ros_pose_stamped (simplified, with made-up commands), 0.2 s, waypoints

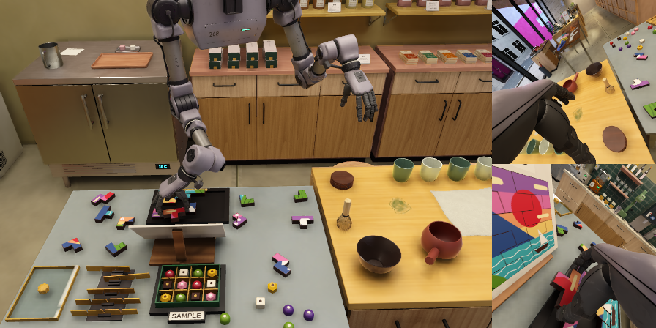R 385 -349 55, 0 0 -100, -23 -97 0, 71, tips 15 2 125, 24 87 126, 5 88 125, -12 43 55, -28 40 51. L 420 321 311, 0 0 -100, -100 0 0, 96, tips 15 12 123, 26 -105 124, 5 -106 125, -16 -106 122, -40 -102 103. Base. Camera 1419 -513 953, -76 32 -57, 40 92 -1
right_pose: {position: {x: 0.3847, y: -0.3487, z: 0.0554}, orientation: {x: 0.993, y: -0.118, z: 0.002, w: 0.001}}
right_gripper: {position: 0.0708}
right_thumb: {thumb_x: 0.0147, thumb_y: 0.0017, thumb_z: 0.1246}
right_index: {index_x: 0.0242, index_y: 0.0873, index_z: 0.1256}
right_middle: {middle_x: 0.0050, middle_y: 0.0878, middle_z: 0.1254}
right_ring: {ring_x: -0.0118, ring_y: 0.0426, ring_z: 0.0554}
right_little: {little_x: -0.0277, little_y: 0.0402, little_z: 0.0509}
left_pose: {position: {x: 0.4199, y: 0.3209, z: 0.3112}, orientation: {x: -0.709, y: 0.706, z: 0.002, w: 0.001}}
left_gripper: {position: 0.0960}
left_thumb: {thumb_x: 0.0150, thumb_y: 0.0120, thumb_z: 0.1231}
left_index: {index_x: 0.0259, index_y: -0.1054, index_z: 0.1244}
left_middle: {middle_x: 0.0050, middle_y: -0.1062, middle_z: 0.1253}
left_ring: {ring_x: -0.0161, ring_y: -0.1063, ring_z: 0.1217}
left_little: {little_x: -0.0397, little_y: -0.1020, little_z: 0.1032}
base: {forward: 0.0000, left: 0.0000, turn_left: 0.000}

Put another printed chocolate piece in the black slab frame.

right_pose: {position: {x: 0.3147, y: -0.3616, z: 0.0500}, orientation: {x: 0.982, y: -0.188, z: 0.002, w: 0.000}}
right_gripper: {position: 0.0571}
right_thumb: {thumb_x: 0.0158, thumb_y: 0.0104, thumb_z: 0.1256}
right_index: {index_x: 0.0242, index_y: 0.0829, index_z: 0.1259}
right_middle: {middle_x: 0.0050, middle_y: 0.0841, middle_z: 0.1251}
right_ring: {ring_x: -0.0116, ring_y: 0.0427, ring_z: 0.0554}
right_little: {little_x: -0.0275, little_y: 0.0402, little_z: 0.0509}
left_pose: {position: {x: 0.4190, y: 0.3208, z: 0.3109}, orientation: {x: -0.711, y: 0.703, z: -0.003, w: -0.001}}
base: {forward: 0.0001, left: -0.0005, turn_left: 0.001}
